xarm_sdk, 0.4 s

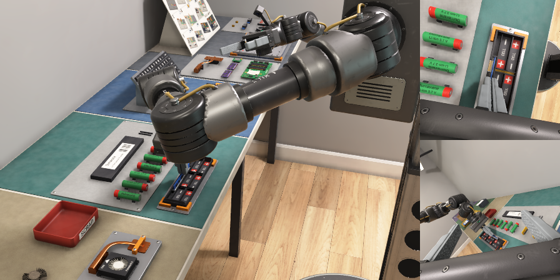R 440 -122 256, 52 85 -7, 77 -51 -39, 110. L 474 199 33, 2 -36 -93, -100 -5 0, 1. Camera 25 1271 745, 29 -83 -48, -94 -34 2
right.set_servo_cartesian([440.5, -121.9, 255.8, -100.3, -66.8, -22.1])
right.set_gripper_position(850)
left.set_servo_cartesian([473.8, 199.3, 32.9, 180.0, -20.9, -87.0])
left.set_gripper_position(5)

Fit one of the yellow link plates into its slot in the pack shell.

right.set_servo_cartesian([440.4, -122.0, 255.9, -100.3, -66.8, -22.1])
left.set_servo_cartesian([473.9, 199.3, 34.8, 180.0, -20.9, -87.0])
left.set_gripper_position(105)
